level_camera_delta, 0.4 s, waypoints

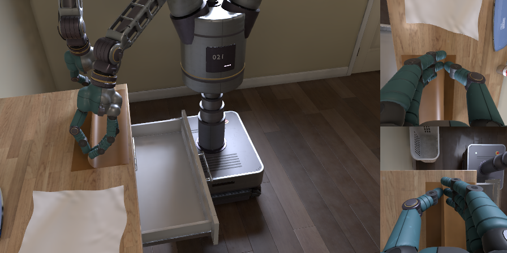R -454 841 1358, -4 92 39, 98 -3 18, 0, tips 0 -16 233, 37 4 234, 0 11 236, -37 20 234. L -369 845 929, -27 90 -35, -92 -34 -17, 0, tips 0 16 232, 37 -4 234, 0 -10 236, -37 -35 234. Camera 1831, -1 63 78, 100 2 0

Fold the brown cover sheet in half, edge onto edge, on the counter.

R496500500500499499500t500500499i500508500m500501498r500496500 L498500500t500503499i500490500m500496498r500513500
